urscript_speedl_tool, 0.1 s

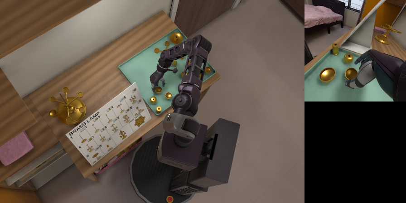R 140 1636 619, 23 91 -36, -84 0 -54, 35, tips 13 7 104, 13 72 106, 5 36 62, -8 34 55, -18 33 50. Base. Camera 1688, 6 95 31, 100 -6 0

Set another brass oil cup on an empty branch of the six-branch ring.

speedl(in_tool([-0.003, 0.009, -0.003, 0.00, 0.00, 0.00]), a=5)
rq_move(145)
set_thumb([0.000, 0.000, 0.000])
set_index([0.000, 0.000, 0.000])
set_middle([0.000, 0.000, 0.000])
set_ring([0.000, 0.000, 0.000])
set_little([0.000, 0.000, 0.000])
set_base([0.000, 0.000, 0.00])
